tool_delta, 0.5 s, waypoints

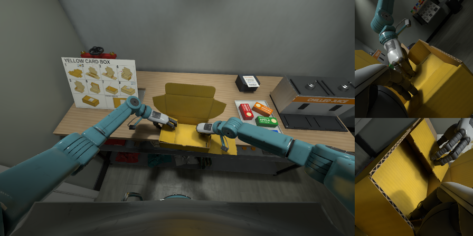R 143 652 365, 10 95 29, -93 -1 36, 0, tips 15 37 125, 21 50 125, 4 52 124. L -58 614 375, 24 97 8, -96 23 13, 59, tips 15 -11 124, 22 -85 125, 4 -87 125. Base. Head 0 54. Camera 1432, 0 81 58, 100 0 0

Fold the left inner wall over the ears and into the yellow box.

R502496510501500499501t501512496i500493498m500501500 L486504519500483505478t500492500i500507500m500504500 B500500500 E501500
